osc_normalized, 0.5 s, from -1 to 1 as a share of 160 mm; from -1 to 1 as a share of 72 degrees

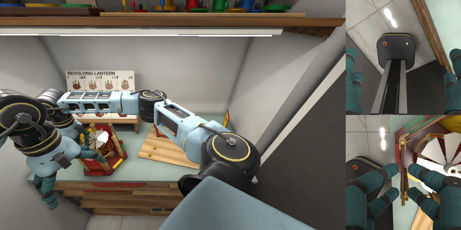R 593 -157 1027, 8 3 -100, 52 -86 1, 11, tips 19 -14 131, 19 14 130, -19 14 131, -19 -14 131. L 403 -80 1114, 0 0 -100, 0 -100 0, 112, tips 19 66 131, 19 -66 131, -19 -66 131, -19 66 131. Base. Head -60 39. Camera 98 -75 1458, 39 -67 -63, -86 -50 0

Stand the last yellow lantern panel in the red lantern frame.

[0.001, -0.005, 0.004, 0.000, 0.000, 0.000, 0.80, 0.000, 0.000, 0.000, 0.000, 0.000, 0.000, 0.000, 0.000, 0.000, 0.000, 0.000, 0.000, 0.000, 0.000, 0.000, 0.000, 0.000, 0.000, -1.00, 0.000, 0.000, 0.000, 0.000, 0.000, 0.000, 0.000, 0.000, 0.000, 0.000, 0.000, 0.000, 0.000, 0.000, 0.000, 0.000, 0.000]
